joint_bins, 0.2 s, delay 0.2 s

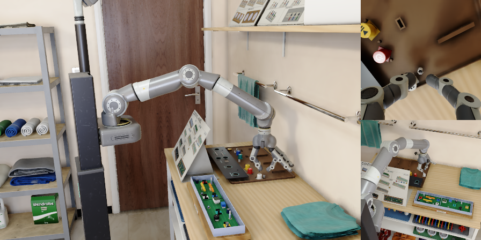R joints 17 67 -20 57 3 68 -15, 709 -327 59, 2 -2 -100, 76 -65 2, 16, tips 0 -21 176, 30 124 157, 0 19 179, -30 123 158. Torso joints 822. Base. Camera -190 -1717 738, 31 92 -26, 94 -33 -4

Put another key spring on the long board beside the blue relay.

129 132 129 126 129 126 129 33 128 128 128 128 128 128 128 128 128 128 128 128 128 128 128 128
